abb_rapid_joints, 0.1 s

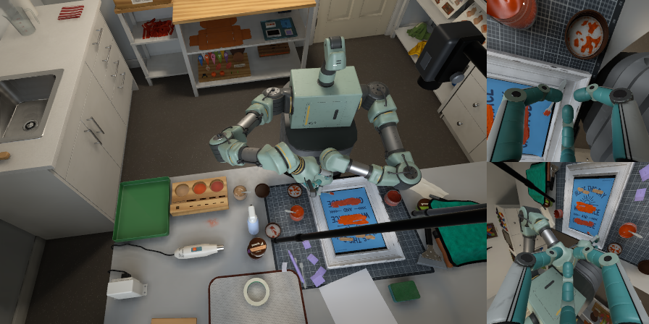R joints 105 36 -69 88 -85 108 -43, 460 -77 391, -15 63 -77, -34 -76 -56, 19, tips 0 -18 147, 15 9 146, -15 9 146. L joints 78 13 -88 125 -136 110 -54, 323 -26 56, -2 -11 -99, -64 -76 9, 20, tips 0 18 133, 15 -9 132, -16 -9 132. Torso joints 264. Base. Camera 950 -287 1280, -53 -5 -84, 0 100 -7
T_ROB_R: MoveAbsJ [105.0,36.2,-68.6,88.5,-84.9,108.5,-42.6], vmax, fine, tool0;
T_ROB_R: g_MoveTo 19.3;
T_ROB_R: Set_thumb [0.0,-17.7,146.7];
T_ROB_R: Set_index [15.2,9.0,146.1];
T_ROB_R: Set_middle [-15.2,9.0,146.1];
T_ROB_L: MoveAbsJ [78.3,12.9,-87.5,124.9,-136.3,109.8,-54.4], vmax, fine, tool0;
T_ROB_L: g_MoveTo 20.1;
T_ROB_L: Set_thumb [0.0,18.4,132.7];
T_ROB_L: Set_index [15.2,-8.7,132.2];
T_ROB_L: Set_middle [-15.8,-9.1,132.4];
Set_torso [264.1];
Set_base [0.0,0.0,0.0];

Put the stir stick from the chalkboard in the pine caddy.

T_ROB_R: g_MoveTo 19.8;
T_ROB_R: Set_thumb [0.0,-18.1,146.6];
T_ROB_R: Set_index [15.4,9.2,146.2];
T_ROB_R: Set_middle [-15.5,9.2,146.2];
T_ROB_L: MoveAbsJ [78.4,12.9,-87.6,124.9,-136.3,109.8,-54.5], vmax, fine, tool0;
T_ROB_L: g_MoveTo 20.2;
T_ROB_L: Set_index [15.5,-8.9,132.4];
T_ROB_L: Set_middle [-15.5,-9.6,132.1];
Set_base [0.0,-0.1,0.0];
